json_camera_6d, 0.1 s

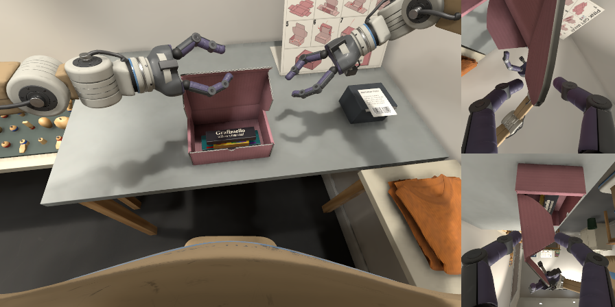R 163 -179 532, -76 41 51, 13 86 -50, 44, tips 0 -31 145, 0 30 146. L -17 -188 433, 88 -29 38, -27 -96 -11, 40, tips 0 29 146, 0 -28 146. Base. Head 0 60. Camera 564, 0 -50 -87
{"right": {"position": [0.163, -0.179, 0.532], "rotation": [0.637, 0.311, 0.705, 0.129, 0.859, -0.495], "gripper": 0.044, "thumb": [0.000, -0.031, 0.145], "index": [0.000, 0.030, 0.146]}, "left": {"position": [-0.017, -0.188, 0.433], "rotation": [-0.395, 0.011, 0.918, -0.272, -0.956, -0.106], "gripper": 0.040, "thumb": [0.000, 0.029, 0.146], "index": [0.000, -0.028, 0.146]}, "base": [0.000, 0.000, 0.000], "head": [0.000, 1.046]}

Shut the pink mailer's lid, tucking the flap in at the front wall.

{"right": {"position": [0.163, -0.179, 0.532], "rotation": [0.638, 0.310, 0.705, 0.130, 0.859, -0.495], "gripper": 0.044, "thumb": [0.000, -0.031, 0.145], "index": [0.000, 0.030, 0.146]}, "left": {"position": [-0.018, -0.204, 0.440], "rotation": [-0.398, 0.294, 0.869, -0.235, -0.948, 0.214], "gripper": 0.041, "thumb": [0.000, 0.029, 0.146], "index": [0.000, -0.029, 0.146]}, "base": [0.000, 0.000, 0.000], "head": [0.000, 1.044]}
